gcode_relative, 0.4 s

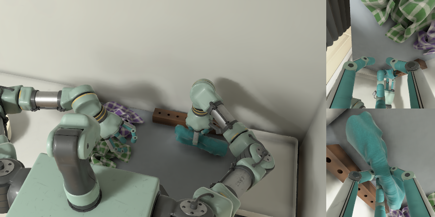R 550 -165 54, -1 1 -100, -50 87 1, 9, tips 0 -11 145, 15 10 146, -9 2 144. L 418 59 122, 6 -49 -87, 60 72 -36, 30, tips 0 23 146, 20 -12 146, -20 -12 146. Camera -302 -239 1205, 63 15 -76, 24 -97 0

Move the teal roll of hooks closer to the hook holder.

T1 G91 G1 X3.7 Y0.7 Z-10.3 A0.0 B0.0 C0.0 S0.0
T2 G91 G1 X-13.9 Y25.4 Z-12.7 A12.8 B2.2 C2.7 S30.3
